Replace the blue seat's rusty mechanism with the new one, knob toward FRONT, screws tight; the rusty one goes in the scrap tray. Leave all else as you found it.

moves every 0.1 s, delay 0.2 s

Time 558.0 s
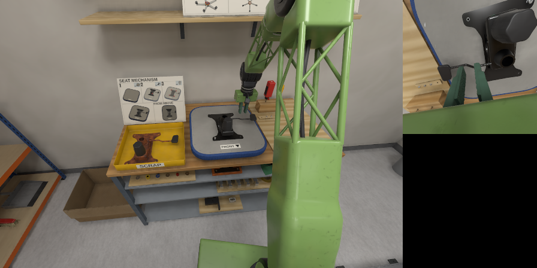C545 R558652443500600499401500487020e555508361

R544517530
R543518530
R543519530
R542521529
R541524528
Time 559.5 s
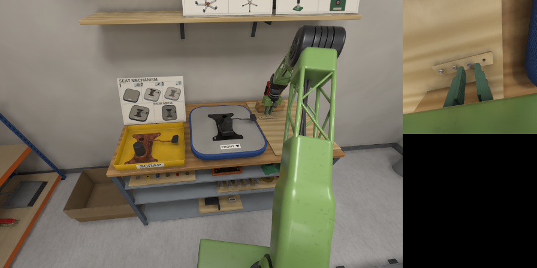C545 R611682480500600500401500488020e588548392

hold
R500503500
R500507500
R501511500
R501512500
R501510500
R500507500500499500500
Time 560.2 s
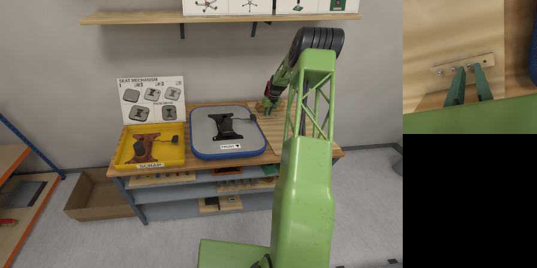C545 R612685480500600500401500488020e588549393

R500504500
hold
hold
R500499500500500500480
hold
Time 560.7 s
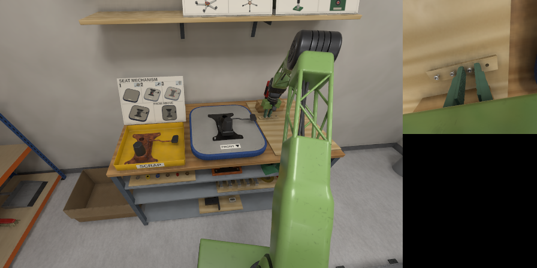C545 R612689480500600500401500487020e588551394

hold
hold
hold
hold
hold
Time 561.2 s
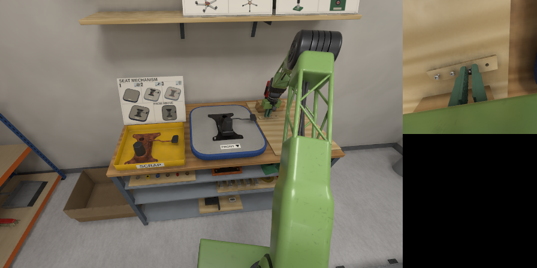C545 R612688480500600500401500487010e588551394

hold
R500498500
R500495500
R500490500
R499485500
R491482499
R481482498
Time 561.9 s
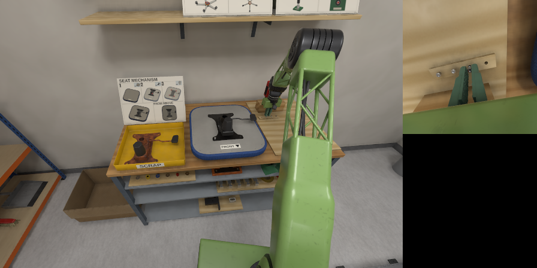C545 R612685480500600500401500487010e588550394

R468481496
R459480495
R453481495
R452485496
R451489495
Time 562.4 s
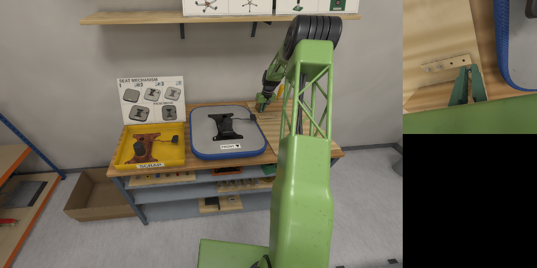C544 R596675478500600500401500487010e580541390

R450493494
R449495494
R449496495
R449496495
R450496494
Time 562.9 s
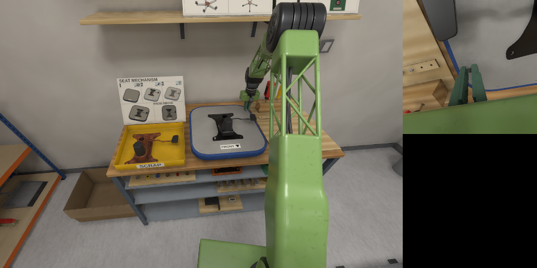C545 R569670475500600500401500487010e563534386

R450497494
R449499495
R449500495
R449500495
R449500495
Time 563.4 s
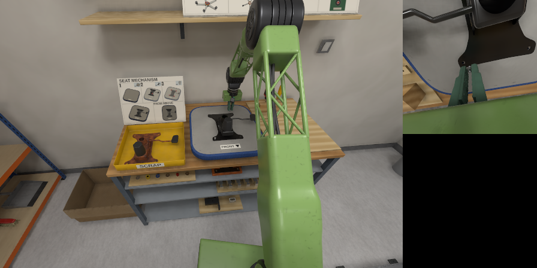C545 R541669472500600500401500487010e546530384

R450500495
R455501495
R463503496
R477506497
R491508499
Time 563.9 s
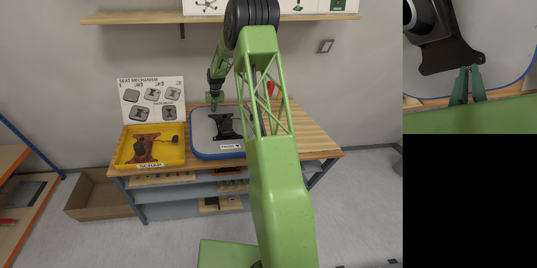C545 R515669469500600500401500487010e530530383

R498506500
R499503500
hold
hold
hold
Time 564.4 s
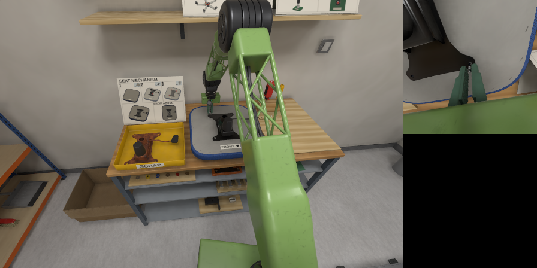C545 R511672469500600500401500487010e526532384

hold
R500502500
R500504500
R500506500
R500506500
R500505500
R500504500
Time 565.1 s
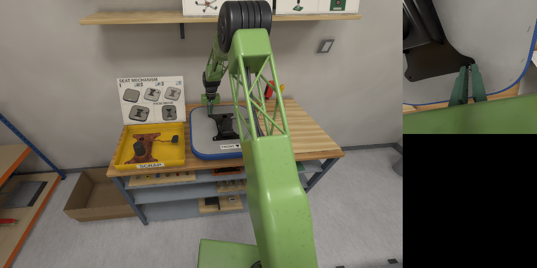C545 R511673469500600500401500487010e526533384

R500504500
R500504500
R500503500
R500503500
hold
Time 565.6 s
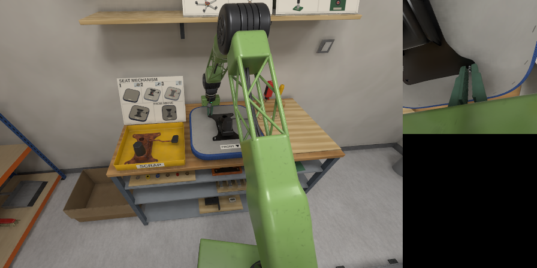C545 R511676469500600500401500487010e526534385

hold
hold
R500499500500500500510
hold
hold
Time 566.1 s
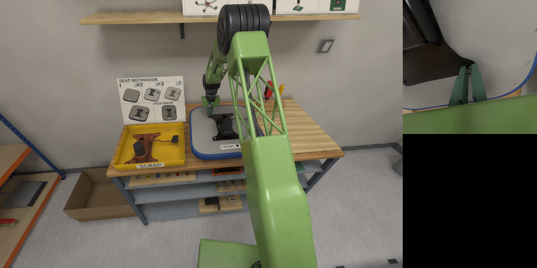C545 R511677469500600500401500487010e526534386

hold
R500499500
R500494500
R502488500
R511487501
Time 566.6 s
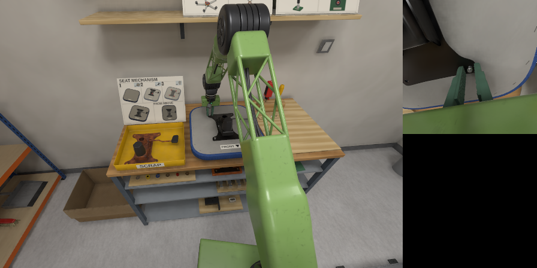C545 R511676469500600500401500487020e526534385

R524490503
R538495504
R548498505
R553500506
R554501506
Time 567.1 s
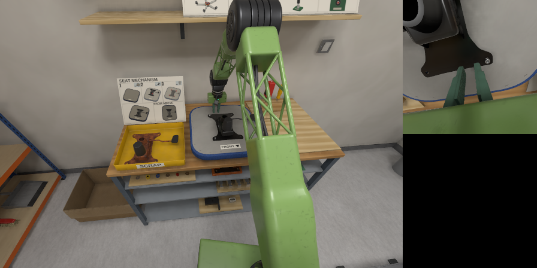C545 R523671470500600500401500487020e532531384

R554500506
R554500506
R554501505
R554502505
R553503506
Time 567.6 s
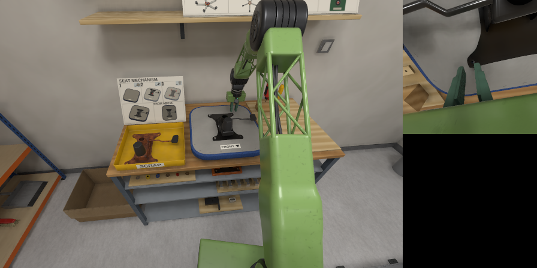C545 R553671474500600500401500487020e550532386

R553504506
R553505506
R554505506
R553506506
R553507505
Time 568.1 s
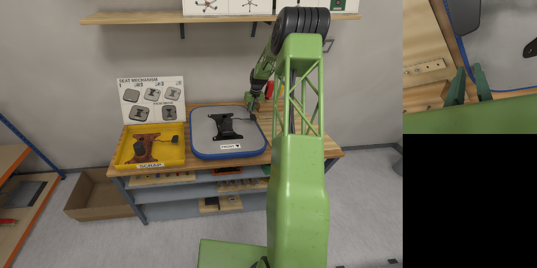C545 R582673477500600500401500487020e568536388

R553509505
R552511506
R547511505
R540511504
R525510503
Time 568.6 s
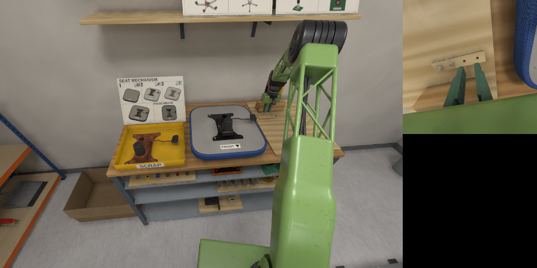C545 R611678480500600500401500487020e585544390

R511510501
R502507501
hold
hold
hold
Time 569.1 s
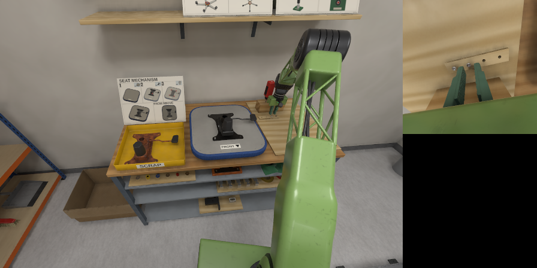C545 R620683481500600500401500487020e593550392

hold
R501503500
R501506500
R501510500
R501512500
R501511500
R501508500
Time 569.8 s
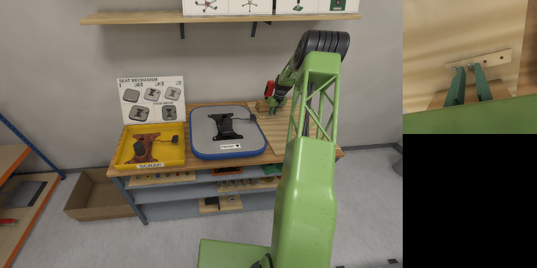C545 R620685481500600500401500487020e593551393

R501504500500501500500
hold
hold
R499499500500500500480
hold
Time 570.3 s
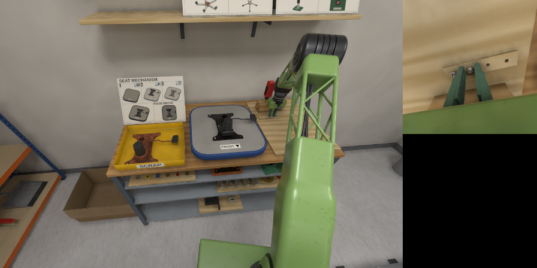C545 R621689481500600500401500488020e594554394

R500500500
hold
hold
hold
R500498500
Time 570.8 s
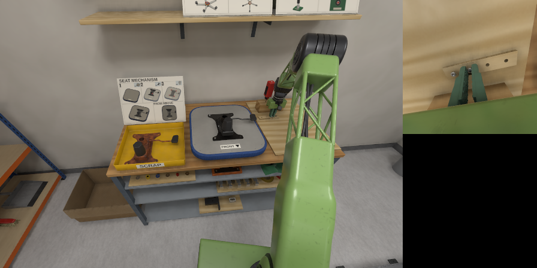C545 R621688481500600500401500488010e594554394

R500495500
R500489500
R499485499
R493482494
R485481487
